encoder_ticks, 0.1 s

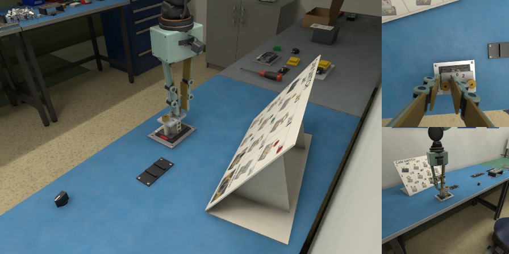R joints -32 39 91 0 50 75, 737 445 101, 1 0 -100, -68 -74 -1, 28. Torso joints 46. Base. Camera 865 -278 553, -10 80 -59, 99 12 -1
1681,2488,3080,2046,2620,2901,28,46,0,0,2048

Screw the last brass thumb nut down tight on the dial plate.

1681,2487,3081,2045,2620,2902,35,46,0,0,2048
